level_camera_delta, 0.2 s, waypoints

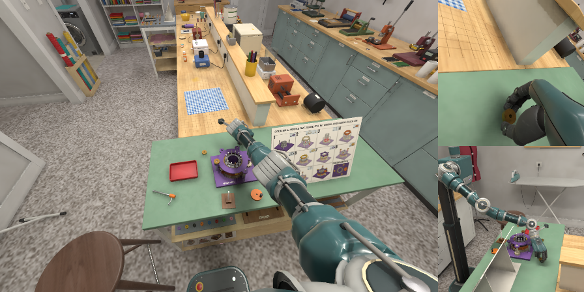R 131 710 624, 1 100 0, 62 0 78, 19, tips 15 29 124, 24 63 125, 6 65 125, -10 43 56, -22 41 51. Base. Head -10 50. Camera 731, 0 77 64, 100 0 0

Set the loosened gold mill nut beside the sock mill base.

R500504501500500500484t501516495i498493498m499491497r500500500l501499501 B500500500
